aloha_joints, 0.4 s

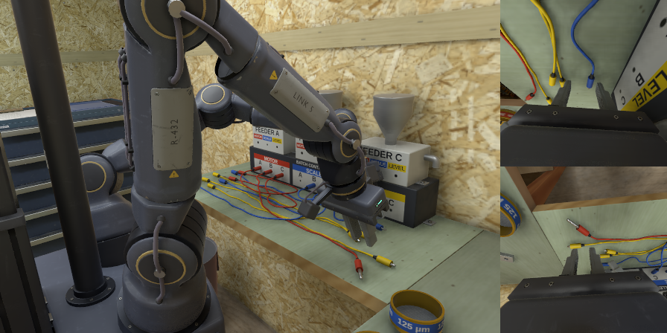R joints 36 -3 20 127 -21 28 -4, 392 -315 848, 42 1 -91, -2 100 0, 22. L joints -24 73 32 48 -28 63 -46, 535 -231 811, -3 -43 -90, 100 -7 0, 48. Torso joints 369. Base. Camera -126 -678 1180, 56 77 -30, 80 -60 -5
[-0.420, 1.270, 0.554, 0.841, -0.491, 1.103, -0.811, 0.44, 0.621, -0.047, 0.353, 2.212, -0.372, 0.480, -0.071, 0.20, 0.369, 0.000, 0.000, 0.000]

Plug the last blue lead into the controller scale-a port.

[-0.411, 1.288, 0.548, 0.855, -0.495, 1.071, -0.817, 0.44, 0.621, -0.047, 0.353, 2.212, -0.372, 0.480, -0.071, 0.20, 0.369, 0.000, 0.000, 0.000]
